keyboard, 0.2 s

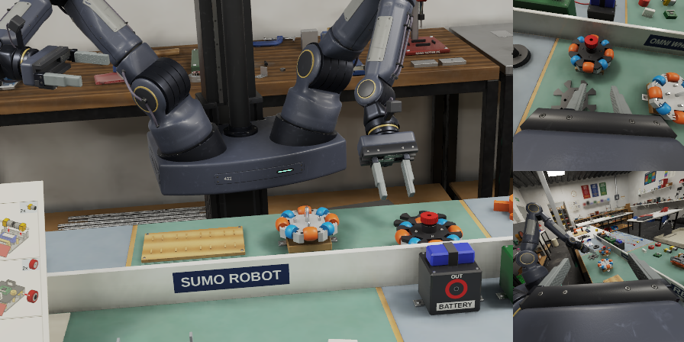R -350 378 1547, 96 7 -28, -29 10 -95, 110. L 243 635 1464, 9 67 -74, -99 0 -12, 45. Base. Camera 717, -2 37 93, 100 5 0

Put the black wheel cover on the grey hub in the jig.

L> d34 f12 w12 q1
